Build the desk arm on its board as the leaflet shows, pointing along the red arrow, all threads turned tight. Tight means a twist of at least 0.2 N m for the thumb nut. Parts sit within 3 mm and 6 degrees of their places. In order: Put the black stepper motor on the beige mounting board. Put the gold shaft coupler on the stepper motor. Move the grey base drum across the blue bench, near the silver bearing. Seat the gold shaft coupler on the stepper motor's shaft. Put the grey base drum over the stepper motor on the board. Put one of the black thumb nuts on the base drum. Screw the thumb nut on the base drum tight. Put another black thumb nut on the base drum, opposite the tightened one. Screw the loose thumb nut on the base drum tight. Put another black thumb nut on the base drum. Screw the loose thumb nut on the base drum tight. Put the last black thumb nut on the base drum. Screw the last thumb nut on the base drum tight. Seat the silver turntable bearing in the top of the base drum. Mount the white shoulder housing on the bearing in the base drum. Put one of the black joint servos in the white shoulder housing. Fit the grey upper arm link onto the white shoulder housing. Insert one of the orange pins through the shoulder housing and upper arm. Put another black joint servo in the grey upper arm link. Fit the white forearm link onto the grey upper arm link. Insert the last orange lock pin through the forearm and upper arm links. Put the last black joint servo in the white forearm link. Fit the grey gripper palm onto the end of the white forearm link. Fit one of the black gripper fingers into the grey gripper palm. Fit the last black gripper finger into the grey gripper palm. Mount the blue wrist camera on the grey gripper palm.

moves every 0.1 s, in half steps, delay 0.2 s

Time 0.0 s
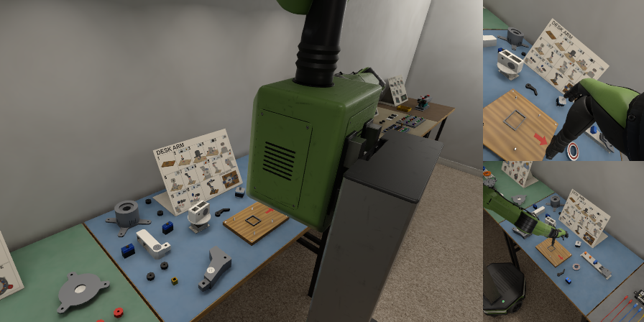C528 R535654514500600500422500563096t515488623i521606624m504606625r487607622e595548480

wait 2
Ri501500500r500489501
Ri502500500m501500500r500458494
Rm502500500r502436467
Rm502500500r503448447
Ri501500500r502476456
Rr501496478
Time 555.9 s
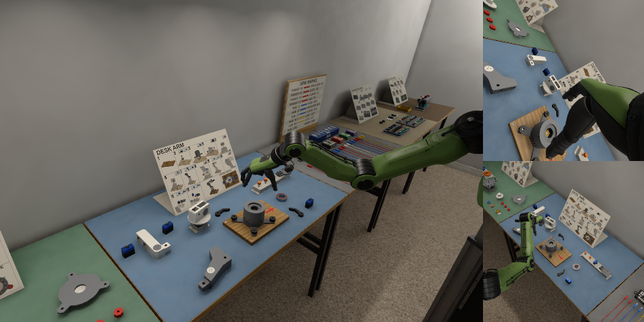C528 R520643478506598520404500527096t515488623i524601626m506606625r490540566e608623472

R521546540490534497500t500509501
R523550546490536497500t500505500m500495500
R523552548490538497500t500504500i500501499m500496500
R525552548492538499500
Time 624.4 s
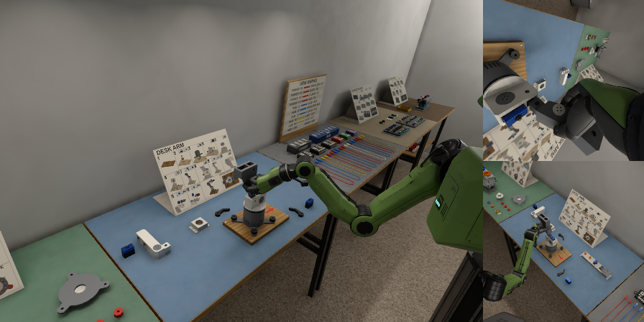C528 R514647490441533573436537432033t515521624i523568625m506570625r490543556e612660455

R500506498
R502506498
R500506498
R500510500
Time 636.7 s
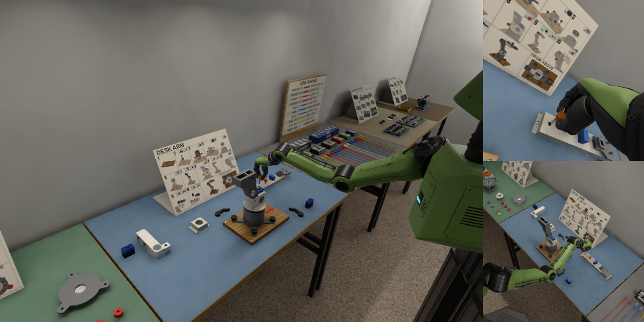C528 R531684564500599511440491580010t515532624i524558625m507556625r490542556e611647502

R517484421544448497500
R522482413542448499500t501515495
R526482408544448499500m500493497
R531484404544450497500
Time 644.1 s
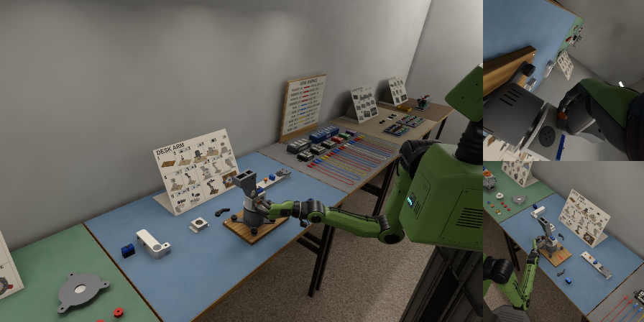C528 R522670489429501570430498429010t515532624i524558625m506556625r490543555e645676465

hold
hold
Rt501505499i499497499m500498499
Rt500501500i500501500m500501500
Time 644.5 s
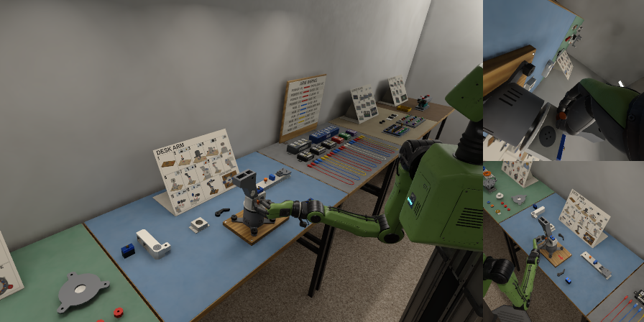C528 R522670489429502570430497429010t514532624i524558625m506556625r490543555e645676466

Rt500499500i500502500m500502500
Rt500497500i500503500m500503500
Rt500496500i500504500m500504500
Rt500491500i500509500m500511500r500499503
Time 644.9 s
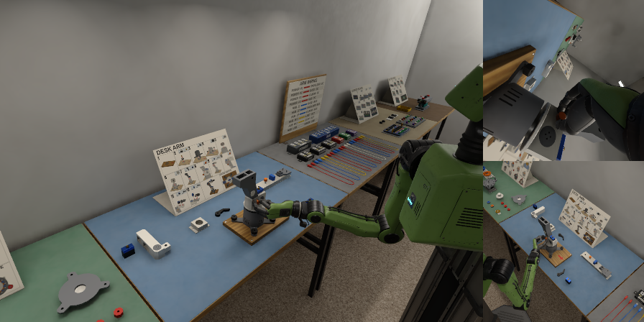C528 R522670489429502570430498429012t514531624i524559625m506558625r490543555e645676466

Rt501491500r500498506
Rt501491500i500507500r500497507
Rt501494500i500503500r500498506
Ri500501500r500499505
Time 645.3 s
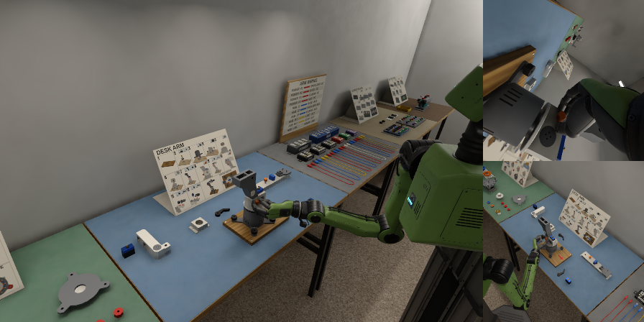C528 R522670489429502570430498429028t514524624i524567625m506567625r490542558e645676466

R504500494
R515500485t500504500i500499500
R526502476t500512498i499496499m500497499r500501499
R530500472t501518497i499493499m500494499r500500497
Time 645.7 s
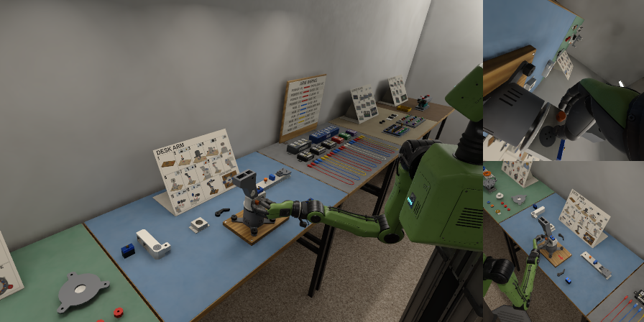C528 R522670489429502570430498429035t515519624i524570625m506569625r490540565e645676465

R524500478t500501500i500499500m501500500r500500501
Ri501503501m500503501
R502500498t499492502m500504501
hold
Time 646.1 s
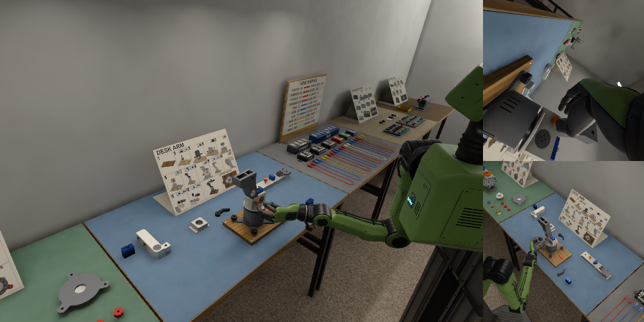C528 R527670484429502570430498429018t516532622i523565624m506565624r490540564e650677460

Ri500501500
R500496500
R500486500e500486500
R500470500e500470500
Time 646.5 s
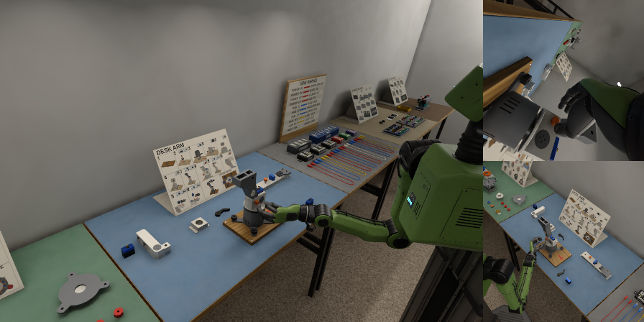C528 R527670484429502570430498429030t515524624i524569626m506569625r490540566e650677460

R500456500e500458500
R500446500e498456502
R500446500e498456502
R500454500e500456500
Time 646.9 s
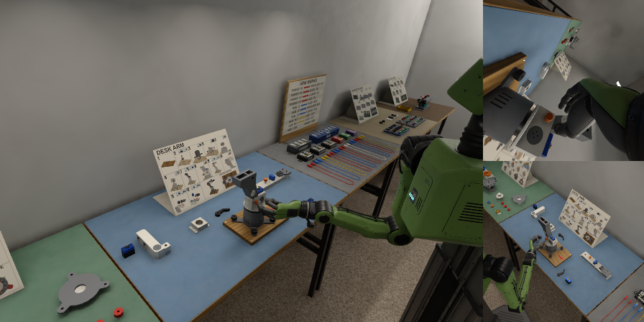C528 R527665484429502570430498429030t515524624i524569625m506569625r490540566e650672460

R500460500e500456498
R500456500e500456500
R500456500e500456500
R500454500e500456500
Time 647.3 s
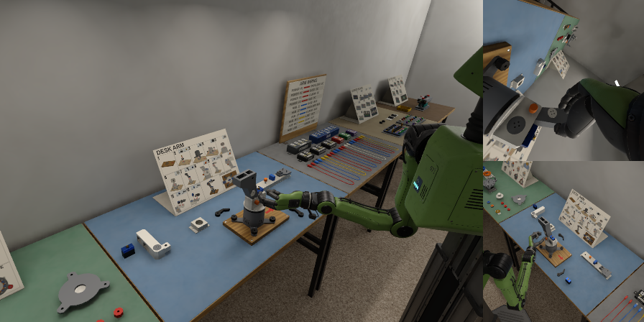C528 R527655484429502570430498429030t515524624i524569625m506569625r490540566e650663460

R500456500e500456498
R500458500e500456498
R500466500e502456498
R500478498e502464496
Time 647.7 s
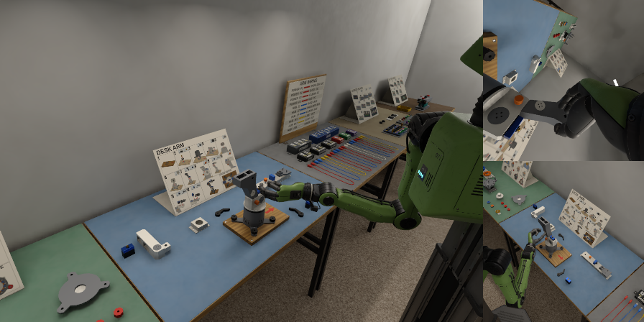C528 R527645484429502570430498429030t515524624i524569625m506569625r490540566e650654460

hold
hold
hold
hold
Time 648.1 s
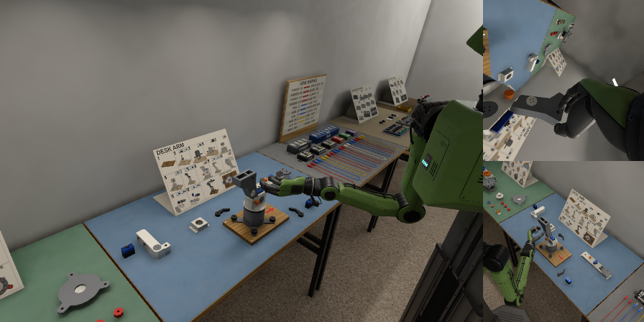C528 R527641483429502570430497429030t515524624i524569625m506569625r490540566e650647460

hold
B496500501
B485500503
R502498500 B469500506
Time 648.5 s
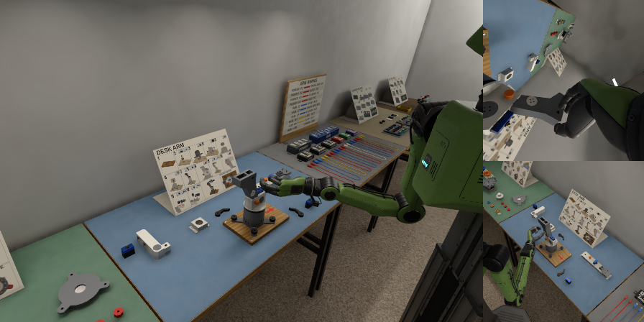C528 R527641484429502570430498429030t515524624i524569625m506569625r490540566e650647460

B455500508
B450500509
B453500509
B466500508
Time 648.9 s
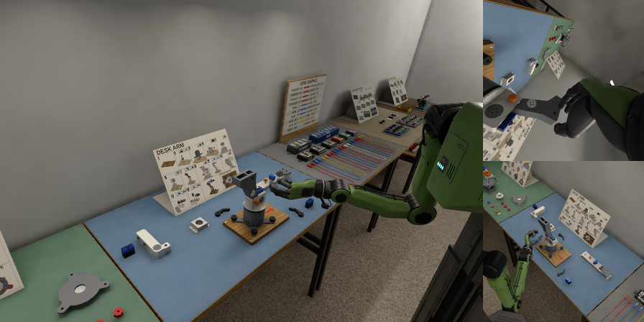C528 R536641480428502569431498428030t515524624i524569625m506569625r490540566e660647458

B483500504
hold
hold
hold
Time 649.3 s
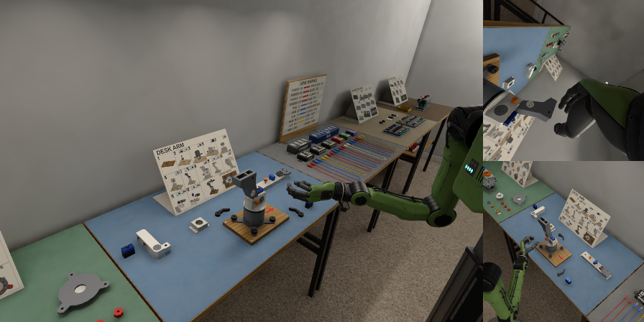C528 R551640475426501568432497426030t515524624i524569625m506569625r490540566e673647456

hold
hold
hold
hold
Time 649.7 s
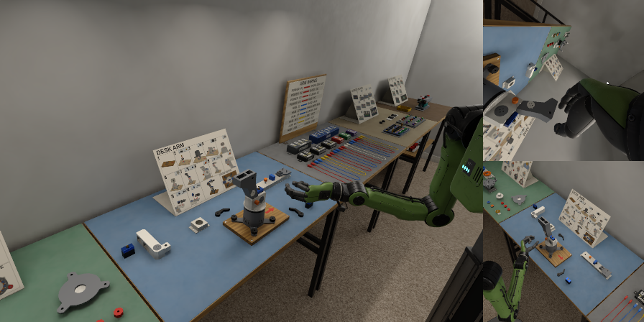C528 R550640476426502568432497426030t515524624i524569625m506569625r490540566e673647456

hold
hold
hold
R501526510485502489500t500496500i500504500m500504500
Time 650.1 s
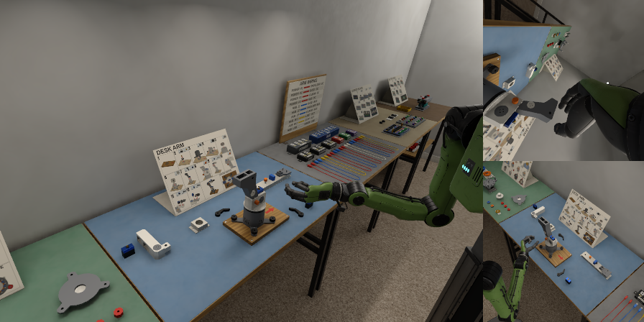C528 R549641476426502568432498426030t515524624i524569625m506569625r490540566e673647456

R501554522467504480500
R506574536454508471500
R513582545450514469500
R521580550448520468500
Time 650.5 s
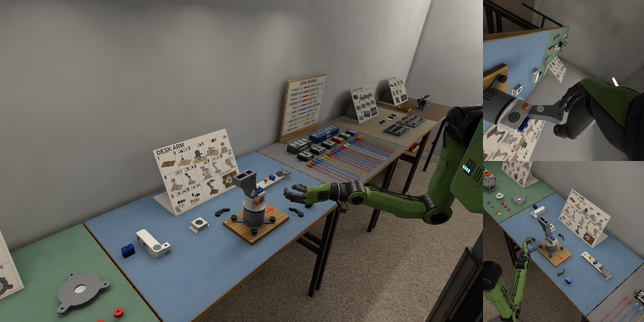C528 R550648478428518567431493428036t515521624i524573625m506572625r490540566e673647459

R527576552450526469500
R530568556452532471500
R534562560454538473500
R538552565455542477500
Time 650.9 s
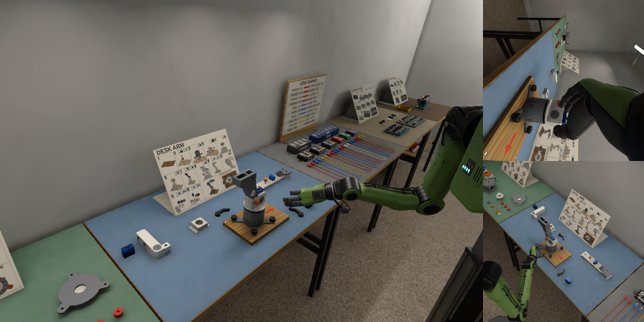C528 R555666489447556564418486444038t515520624i524573625m506573625r490540566e672645469

R542546567459548479500
R543538569463550481500
R543532571467554484500
R543524573471556486500
